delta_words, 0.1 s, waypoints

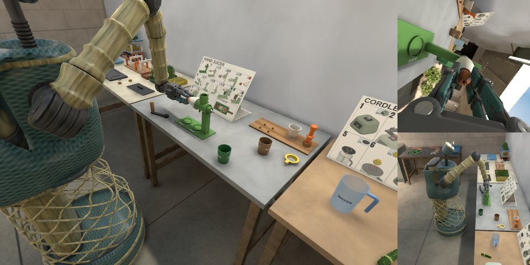R -44 436 949, 68 0 -73, 10 -99 9, 25. Base. Camera 586, 2 56 83, 100 -3 0

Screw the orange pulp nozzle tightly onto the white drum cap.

R left 1 away 1 tipaway 9 tipright 9 close 9 B500500500
